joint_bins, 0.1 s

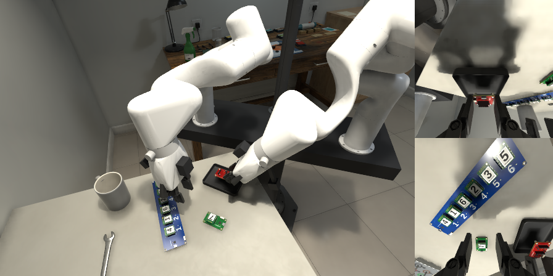R joints -102 -61 89 109 72 85 67, 570 -194 87, 2 17 -98, -99 12 0, 39. L joints 20 19 20 119 47 33 82, 452 -78 65, -8 -57 -82, 99 -15 0, 34. Camera 880 31 586, -70 -30 -65, -35 94 -7

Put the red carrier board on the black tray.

128 128 128 128 128 128 128 112 128 129 128 128 129 127 128 0
